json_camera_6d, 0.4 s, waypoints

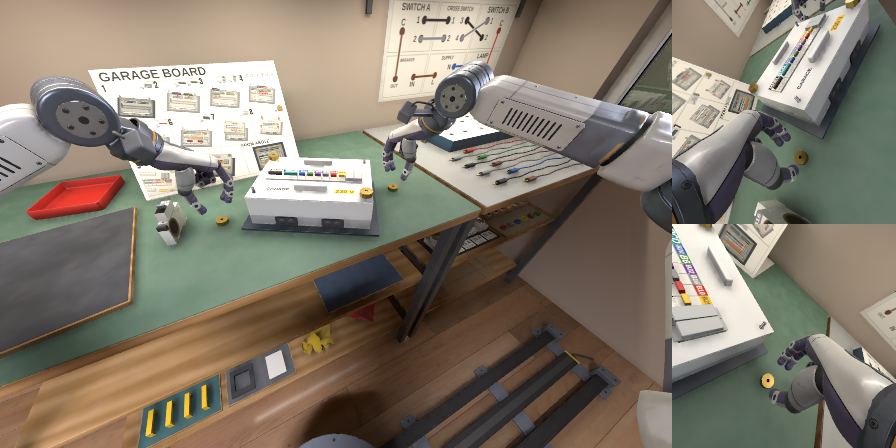R 157 -138 575, 1 75 66, -46 -59 67, 38, tips 15 20 125, 24 73 125, 6 74 126, -10 40 66, -22 39 59. L -257 -47 472, 0 75 66, -59 53 -61, 38, tips 15 -20 124, 24 -73 125, 6 -73 126, -10 -40 66, -21 -39 59. Base. Head -2 41. Camera 336, 0 -75 -66
{"right": {"position": [0.157, -0.138, 0.575], "rotation": [-0.890, 0.304, -0.339, -0.455, -0.586, 0.671], "gripper": 0.038, "thumb": [0.015, 0.020, 0.125], "index": [0.024, 0.073, 0.125], "middle": [0.006, 0.074, 0.126], "ring": [-0.010, 0.040, 0.066], "little": [-0.022, 0.039, 0.059]}, "left": {"position": [-0.257, -0.047, 0.472], "rotation": [0.808, 0.389, -0.443, -0.589, 0.532, -0.608], "gripper": 0.038, "thumb": [0.015, -0.020, 0.124], "index": [0.024, -0.073, 0.125], "middle": [0.006, -0.073, 0.126], "ring": [-0.010, -0.040, 0.066], "little": [-0.021, -0.039, 0.059]}, "base": [0.000, 0.000, 0.000], "head": [-0.036, 0.720]}

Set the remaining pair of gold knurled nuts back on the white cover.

{"right": {"position": [0.155, -0.115, 0.594], "rotation": [-0.890, 0.304, -0.339, -0.455, -0.586, 0.671], "gripper": 0.033, "thumb": [0.015, 0.023, 0.124], "index": [0.024, 0.072, 0.125], "middle": [0.006, 0.071, 0.125], "ring": [-0.011, 0.040, 0.066], "little": [-0.021, 0.040, 0.059]}, "left": {"position": [-0.256, -0.024, 0.490], "rotation": [0.808, 0.389, -0.443, -0.589, 0.532, -0.608], "gripper": 0.033, "thumb": [0.015, -0.022, 0.124], "index": [0.024, -0.072, 0.125], "middle": [0.006, -0.071, 0.125], "ring": [-0.010, -0.040, 0.065], "little": [-0.021, -0.040, 0.059]}, "base": [0.000, 0.000, 0.000], "head": [-0.036, 0.720]}
